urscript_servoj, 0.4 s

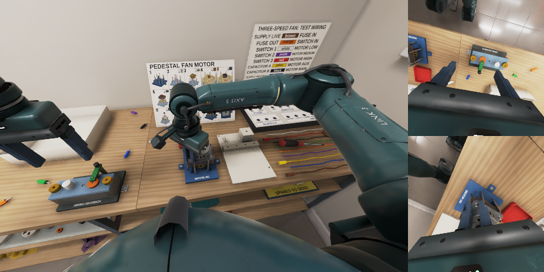R joints 93 19 -94 107 -88 87 -48, 382 -14 106, 0 0 -100, 70 71 0, 15. L joints 108 68 -84 127 110 -103 62, 333 260 231, 1 -1 -100, -1 100 -1, 88. Torso joints 381. Base. Head -10 45. Camera 110 -14 472, 70 -12 -71, -17 -99 0
servoj([1.6214, 0.3351, -1.6334, 1.8647, -1.5366, 1.5152, -0.8344]) # right
rq_move(220) # right
servoj([1.8924, 1.1823, -1.4707, 2.2110, 1.9126, -1.8013, 1.0833]) # left
rq_move(52) # left
set_torso([0.381])
set_base([0.000, 0.000, 0.0000])
set_head([-0.1662, 0.7853])

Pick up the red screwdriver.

servoj([1.7656, 0.3463, -1.4935, 1.8323, -1.3575, 1.6598, -0.8500]) # right
rq_move(139) # right
set_head([-0.1645, 0.7851])
